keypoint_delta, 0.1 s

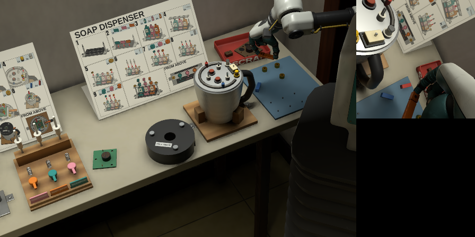R 187 1177 1474, 20 98 1, -80 16 58, 32, tips 15 13 124, 14 76 126, 7 45 62, -10 42 56, -22 42 51. Base. Camera 2150, -5 70 71, 100 7 0

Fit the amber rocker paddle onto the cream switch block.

R473475490492502525508498489t502519498i502482497m500500500r500500500l501499500 B500500500
